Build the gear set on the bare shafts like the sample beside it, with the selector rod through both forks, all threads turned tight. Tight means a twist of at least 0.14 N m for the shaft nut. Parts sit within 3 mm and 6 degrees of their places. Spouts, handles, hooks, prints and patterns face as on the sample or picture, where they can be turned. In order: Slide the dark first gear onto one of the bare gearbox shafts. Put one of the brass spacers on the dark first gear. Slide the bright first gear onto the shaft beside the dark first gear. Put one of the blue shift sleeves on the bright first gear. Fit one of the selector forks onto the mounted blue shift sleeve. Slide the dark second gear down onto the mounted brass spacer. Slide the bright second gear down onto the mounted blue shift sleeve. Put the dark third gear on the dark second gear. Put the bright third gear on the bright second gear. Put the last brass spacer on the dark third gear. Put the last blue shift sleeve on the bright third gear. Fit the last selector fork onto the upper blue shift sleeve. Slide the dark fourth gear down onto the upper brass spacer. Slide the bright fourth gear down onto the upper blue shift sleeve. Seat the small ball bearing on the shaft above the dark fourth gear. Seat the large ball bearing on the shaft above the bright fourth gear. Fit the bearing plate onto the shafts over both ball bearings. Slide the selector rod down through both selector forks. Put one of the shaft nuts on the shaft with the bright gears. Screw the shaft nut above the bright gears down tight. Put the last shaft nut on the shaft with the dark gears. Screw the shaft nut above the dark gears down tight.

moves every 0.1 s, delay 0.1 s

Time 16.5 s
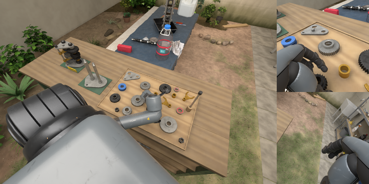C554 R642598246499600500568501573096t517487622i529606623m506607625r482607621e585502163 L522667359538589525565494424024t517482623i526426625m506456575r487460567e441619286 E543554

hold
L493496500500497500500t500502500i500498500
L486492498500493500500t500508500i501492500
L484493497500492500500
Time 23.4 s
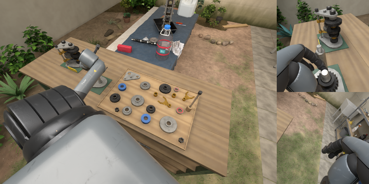C554 R642598246499600500568501573096t517487622i529606623m506607625r482607621e585502163 L425638401520589540594494467023t515482623i526431625m506455564r487458557e419608286 E543554

L499546501e509507496
L499545501e510506498
L499543501e509506500
L500537501e508505501
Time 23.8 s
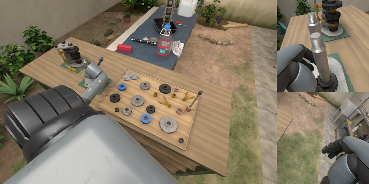C554 R642598246499600500568501573096t517487622i529606623m506607625r482607621e585502163 L425658401520589540594494467023t515482623i526431625m506455564r487458557e422611284 E543554

L500525501
L499515501
L499511501
L499506501t508472493i498523492m500500499
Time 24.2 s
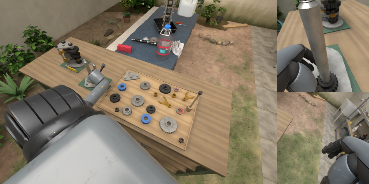C554 R642598246499600500568501573096t517487622i529606623m506607625r482607621e585502163 L425669401520589541594494467023t515482623i526431625m506455564r487458557e425613284 E543554

hold
L499503501
hold
hold
L500502501t504485498i499512497
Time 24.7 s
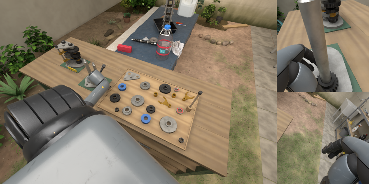C554 R642598246499600500568501573096t517487622i529606623m506607625r482607621e585502163 L425669401520589541594494467023t516483623i526431625m506455563r487458557e426613285 E543554

Lt499500500i500501500
L500501501t500501500i500499500
Lt500501500i500498500
L500499501t500501500i500498500
L500497500t500502500i500498500
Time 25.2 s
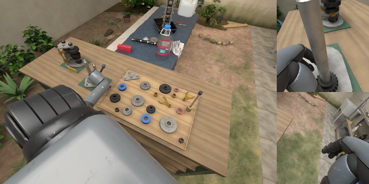C554 R642598246499600500568501573096t517487622i529606623m506607625r482607621e585502163 L425669401520589541594494467026t515485623i526429625m506455563r487458557e426613284 E543554

L499488498t501507500i501491500m500501504r500501504
L498477496i501491500m500502507r500501505
L498463495t502503500m500501509r500501505
L498452495t501499500i500497500r500501505e485492495
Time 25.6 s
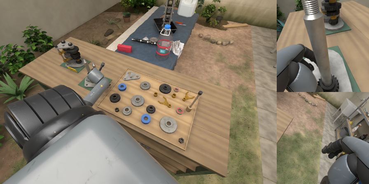C554 R642598246499600499568501573096t517487622i529606623m506607625r482607621e585502163 L424664400520589541594494467035t516490623i526421625m506456567r487459560e424612283 E543554

L498447495m500499505r500501505e484490497
L499446495i500499500e487491500
L498446495e489491502
L499447494t500497500i500503500m500500501r500500501e490492504
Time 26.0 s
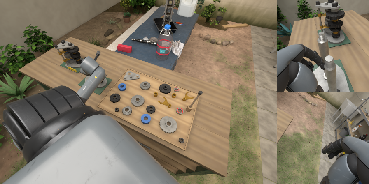C554 R642598246499600500568501573096t517487622i529606623m506607625r482607621e585502163 L424641398520589541594494467036t517490623i527419625m506456574r487460566e419609281 E543554

L508454491500502500500t500495500i500505500e493494503
L519466486500504500500e496497499
L533485481499509500500t500496500i500504500e499500491
L543503479499513500500t500501500i500500501e501503484
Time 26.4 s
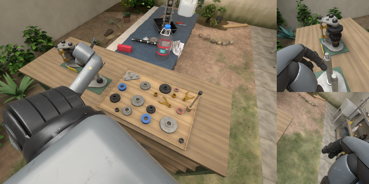C554 R642598246499600499568501573096t517487622i529606623m506607625r482607621e585502163 L428622393521589540593494464030t517486623i526422625m506456575r487460567e415606282 E543554

L547512479500515499500t500495499i499506499m500500499r500500499e501503483
L548515481500515499500t500499500i500501500m500499500r500499500e501502485
L548517483500515499500t500494500i499507499m500500499r500500499e502502490
L548518485499516499500t500500501i500498500m500500501r500500501e502502493
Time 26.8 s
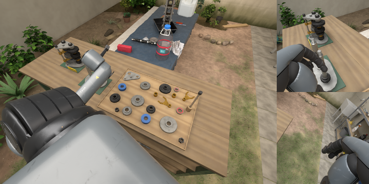C554 R642598246499600500568501573096t517487622i529606623m506607625r482607621e585502163 L448625384529589535583494445025t517483623i526427625m506456574r487460566e416607275 E543554

L549519486499516499500i500498500e503503497
L549519487500516500500e504503501
L548520489500515500500e505504504
L549520490500515499500e507504508
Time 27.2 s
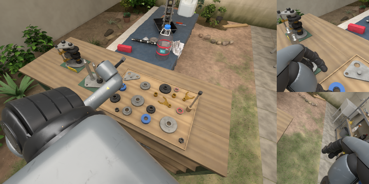C554 R642598246499600500568501573096t517487622i529606623m506607625r482607621e585502163 L473635377537589525566494425025t517483624i526425625m506456575r487460567e418609275 E543554

L549520491499514499500e509506510
L548521492499512499500e514508512
L549521494500508499500e521512513
L550522495500504500500e527514513
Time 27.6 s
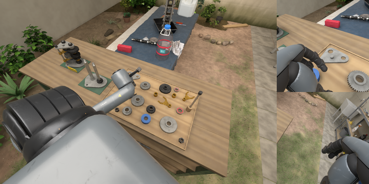C554 R642598246499600500568501573096t517487622i529606623m506607625r482607621e585502163 L494644372542589517550493414025t517483624i526425625m506456575r487460567e425613280 E543554

L551522495e532514514
L550523497
L547524499
L543524500
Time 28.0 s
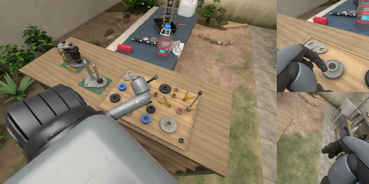C554 R642598246499600500568501573096t517487622i529606623m506607625r482607621e585502163 L514653371542589516549493413025t517483624i526425625m506456575r487460567e436618284 E543554

L530522501
L517519501
L506511501
hold
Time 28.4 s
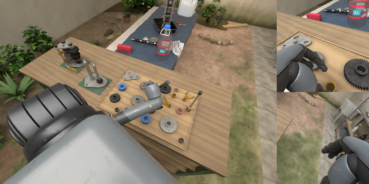C554 R642598246499600500568501573096t517487622i529606623m506607625r482607621e585502163 L528664371542589516549493413025t517483624i526425625m506456575r487460567e448620288 E543554

hold
hold
L500508500
L500515501500501499500
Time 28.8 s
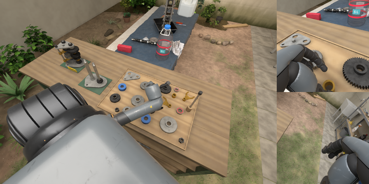C554 R642598246499600500568501573096t517487622i529606623m506607625r482607621e585502163 L528664371542589516549493413025t517483624i526425625m506456575r487460567e448620288 E543554

L500517500e498499502
L499517500500500500500
L499513500
L500507500
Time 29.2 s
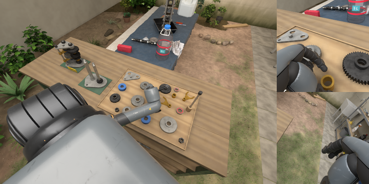C554 R642598246499600500568501573096t517487622i529606623m506607625r482607621e585502163 L528672372543589516548492413025t517483624i526425625m506456575r487460567e448620288 E543554

L500503500
hold
hold
Lt500496499i500502500
Lt500490499i499508500
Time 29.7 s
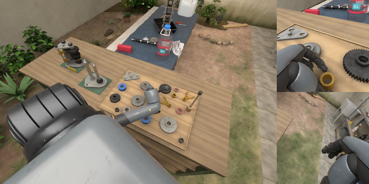C554 R642598246499600500568501573096t517487622i529606623m506607625r482607621e585502163 L528673372543589516548492413025t517482624i526425625m506456575r487460567e448621288 E543554

Lt500487500i499511500
Li499511500
Lt500497499i500503499m500500499r500500499
Lt501491497i499510497m500500497r500500497
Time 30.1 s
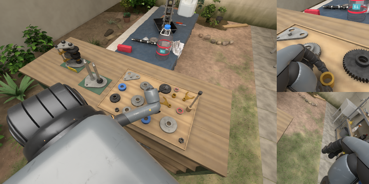C554 R642598246499600500568501573096t517487622i529606623m506607625r482607621e585502163 L528673372543589516548492413012t517473624i525433626m506456575r487460567e448621288 E543554

Lt502484495i499516494
Lt502483495i498517494m500500497r500500497
L500498500t503482495i499519494m500500497r500500497
L500488500m500500497r500500497
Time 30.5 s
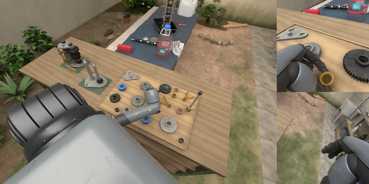C554 R642598246499600500568501573096t517487622i529606623m506607625r482607621e585502163 L528673372543589516548492413011t515472623i525434624m506456572r487460564e448621288 E543554

L498477501t504482495m500500497r500500497
L490470507500496500500m500500497r500500497
L480467513500492500500
L470468518500489500500t505481495m500500497r500499497e492498504
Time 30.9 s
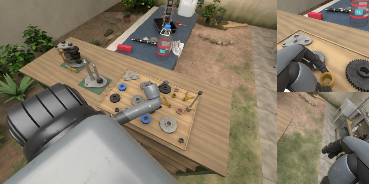C554 R642598246499600500568501573096t517487622i529606623m506607625r482607621e585502163 L525662374542589517552492415011t515473623i525434625m506456568r487460560e447620288 E543554

L462471521500486500500e491497505
L458474521500485500500m500500497e493498503
L457475520500484500500r500499499e495498503
L456475519500484501500
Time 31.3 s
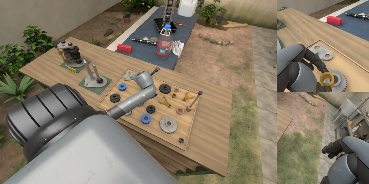C554 R642598245499600500568501573096t517487622i529606623m506607625r482607621e585502163 L506648384537589527571492430011t515472623i525434625m506456564r487458557e443619289 E543554

L456476517500484501500
L455477516500484500500
L456477515500484500500e496497507
L455477514500484501500e495496509
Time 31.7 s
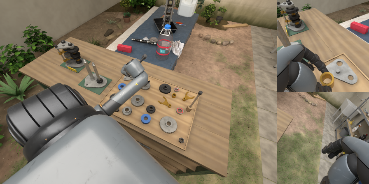C554 R642598246499600500568501573096t517487622i529606623m506607625r482607621e585502163 L488639391531589534584492446011t515472623i525434625m506456564r487458557e442618290 E543554

L454477513500485501500e495496509
L453477513500486500500e494495508
L452478511500488500500
L451479510500493501500
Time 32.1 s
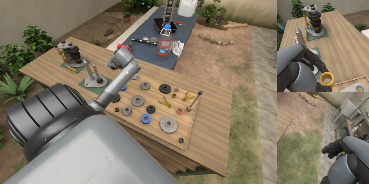C554 R642598246499600500568501573096t517487622i529606623m506607625r482607621e585502163 L467629397523589540594491466011t515472623i525434625m506456564r487458557e440617294 E543554

L451481509500497501500
L450481507e479492500
L448483505e477491498
L449486504e480492495
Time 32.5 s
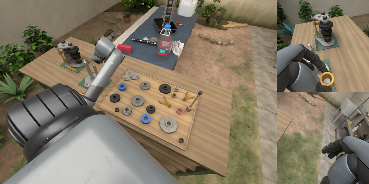C554 R642598246499600500568501573096t517487622i529606623m506607625r482607621e585502163 L442619401520589541595492470011t515472623i525434625m506456564r487458557e430612295 E543554

L452491502e483493493
L463500500e488495491
L477507499e493498491
L490506499t506481494m500499499r500499499
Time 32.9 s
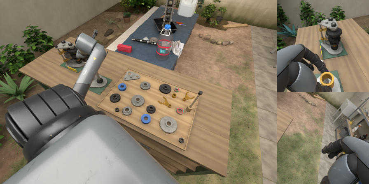C554 R642598246499600500568501573096t517487622i529606623m506607625r482607621e585502163 L426619401520589541595492470011t515472623i525434625m506456564r487458557e426611292 E543554

L497502499
hold
hold
L501506498
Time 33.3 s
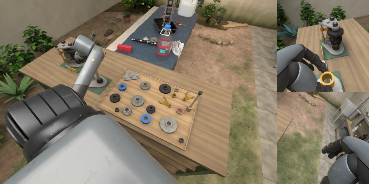C554 R642598246499600500568501573096t517487622i529606623m506607625r482607621e585502163 L425620401520589541595492470011t517472623i525434625m506455563r486457556e424610291 E543554

L500513497
L500516498
L501515499
L500516499
